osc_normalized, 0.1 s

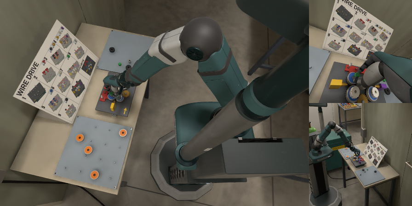R 256 493 972, -15 13 -98, 63 77 0, 5, tips 15 31 124, 16 59 126, 6 44 65. Base. Camera -164 330 1827, 39 -5 -92, -2 -100 5

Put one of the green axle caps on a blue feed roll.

[0.002, 0.005, -0.007, -0.019, -0.014, 0.027, 1.00, 0.000, 0.000, 0.000, 0.000, 0.000, 0.000, 0.000, 0.000, 0.000, 0.000, 0.000, 0.000]
